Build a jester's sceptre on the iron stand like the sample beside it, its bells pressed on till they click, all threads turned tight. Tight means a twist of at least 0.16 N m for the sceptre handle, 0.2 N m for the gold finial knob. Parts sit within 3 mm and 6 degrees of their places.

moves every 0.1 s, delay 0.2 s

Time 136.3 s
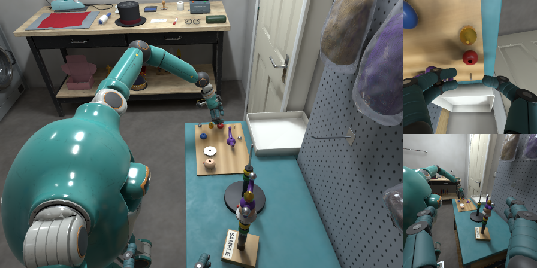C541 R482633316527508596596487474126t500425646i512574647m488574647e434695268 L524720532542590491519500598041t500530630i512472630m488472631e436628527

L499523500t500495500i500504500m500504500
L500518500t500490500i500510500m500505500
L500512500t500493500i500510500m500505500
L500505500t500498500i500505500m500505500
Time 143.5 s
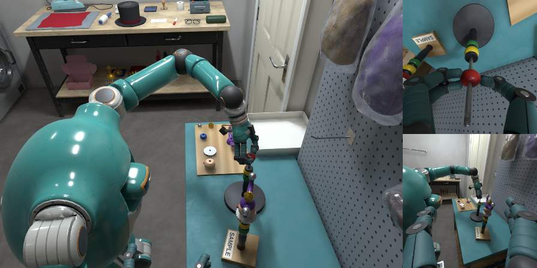C541 R482633316527508596596487474126t500425646i512574647m488574647e434695268 L541679423533591475553504585026t500524629i512480630m488481630e482627500

L500509500
hold
hold
hold
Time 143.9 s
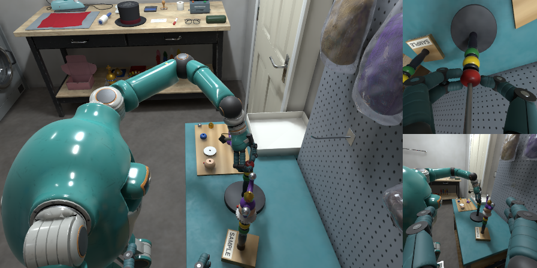C541 R482633316527508596596487474126t500425646i512574647m488574647e434695268 L540687422533591475553504585026t500524629i512481630m488481630e482630501

Lt500497501i500503500m500500502
Lt500507510i500491510m500488511
Lt500528518i500469518m500467518
Lt500541515i500457515m500456515
Lt500542507i500459507m500461507
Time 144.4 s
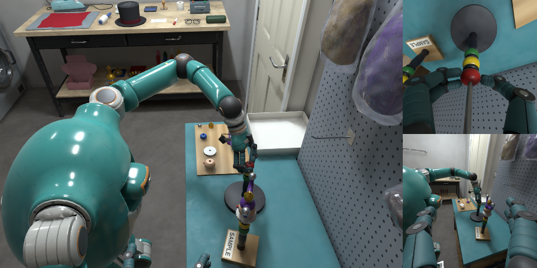C541 R482633316527508596596487474126t500425646i512574647m488574647e434695268 L540687422533591475553504585034t500527635i512476636m488476637e482630501

Lm500477500
Lt500513498m500490499
Li500492498m500492498
Lt500502499i500495499
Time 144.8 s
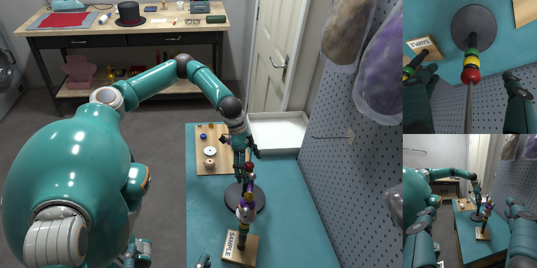C541 R482633316527508596596487474126t500425646i512574647m488574647e434695268 L541687422533591475553504585123t500573647i512432648m488432648e482630501

L499500501t500493499i500507499m500507499
L496499502t500488500i500512500m500511500
L491496505t500488500m500511500
L483493510t500490500i500511500m500511500
